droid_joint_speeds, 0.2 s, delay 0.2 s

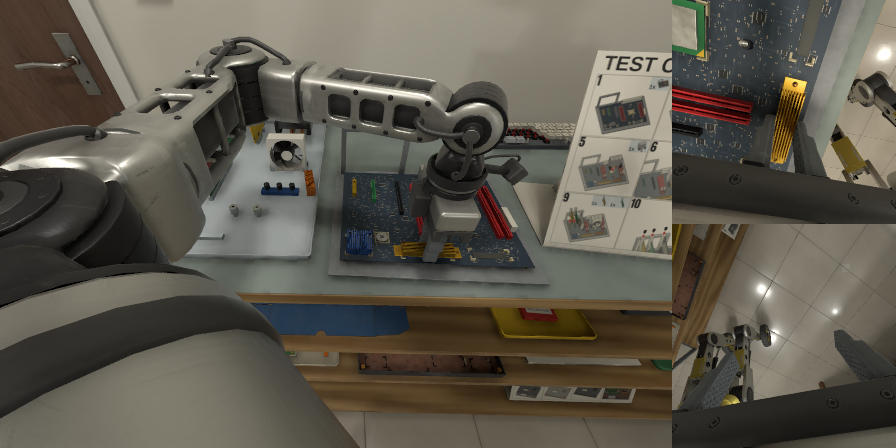R joints 150 -11 115 95 32 83 115, 334 -439 272, 0 0 -100, 0 -100 0, 110. L joints 89 46 -89 113 -91 90 20, 403 167 33, 0 0 -100, -73 -69 0, 21. Torso joints 355. Base. Head 46 45. Camera 97 59 371, 49 51 -70, 72 -69 0

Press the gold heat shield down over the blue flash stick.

[0.00, 0.00, 0.00, 0.00, 0.00, 0.00, 0.01, 0.00, 0.00, 0.00, 0.00, -0.01, 0.00, 0.00, -0.01, 0.68, 0.000, 0.000, 0.000, 0.00, 0.00, 0.00]
